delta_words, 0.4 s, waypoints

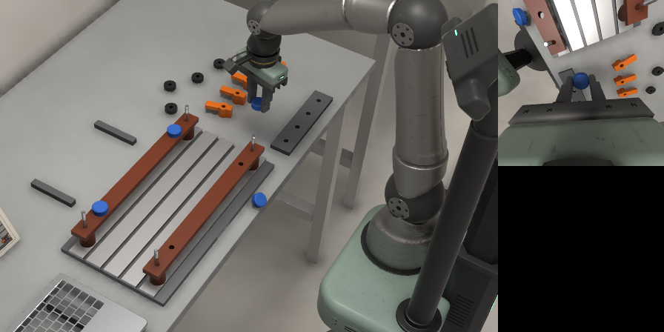R 84 1227 1350, 0 100 1, -71 -1 71, 31. Base. Camera 1349, 4 73 68, 100 -5 0

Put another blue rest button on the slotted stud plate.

R left 25 up 19 near 87 ccw 10 close 6 B500500500
